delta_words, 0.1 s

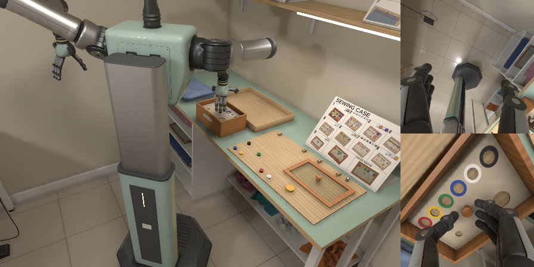R 138 802 1461, -1 100 -4, -14 -4 -99, 31, tips 0 -26 145, 23 22 146, 0 23 147, -23 22 146. L -640 548 1340, 0 100 0, 65 -1 76, 126, tips 0 76 145, 23 -74 147, 0 -74 147, -23 -74 147. Base. Camera 917, 1 56 83, 100 -2 0

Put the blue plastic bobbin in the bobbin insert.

R right 4 up 21 near 13 tipaway 0 close 7t500506499i500497500m500496499r500497500 L right 0 B500500500
